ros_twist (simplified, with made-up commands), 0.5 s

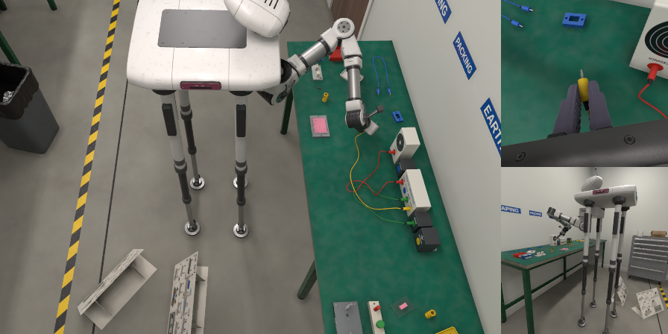R 683 -54 938, 57 41 -71, 59 -81 1, 11. Base. Camera 96 -1126 2375, 3 51 -86, 100 -1 3

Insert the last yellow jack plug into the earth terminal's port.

twist: {linear: {x: -0.066, y: -0.224, z: 0.055}, angular: {x: 0.01, y: -0.01, z: -0.56}}
gripper: {position: 0.000}
cmd_vel: {linear: {x: 0.000, y: 0.000}, angular: {z: 0.000}}
